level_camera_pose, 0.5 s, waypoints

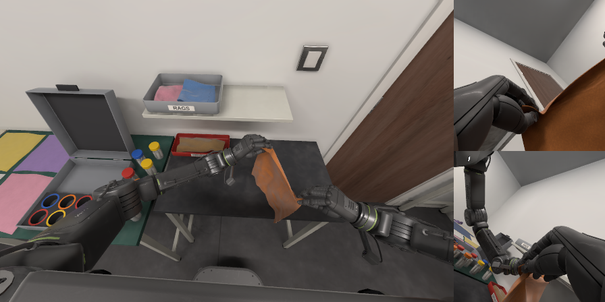R 202 432 176, -73 57 37, -51 -82 26, 0, tips 11 38 105, 19 42 105, 1 41 107, -10 38 102, -23 40 92. L 138 434 365, 96 18 22, -17 98 -4, 0, tips 14 -37 102, 19 -46 105, 4 -44 104, -11 -41 102, -23 -42 91. Base. Camera 709, 0 78 63, 100 0 0
R550608294427557537449418526000t500500500i500500500m500500500r500500500l500500500 L534608341596518522483598496000t500500500i500500500m500500500r500500500l500500500 B500500500

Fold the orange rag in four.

R549609298t504525488i497486493m503490495 L533610345597513522487599497000t501486493i497511496m500504498l500499500
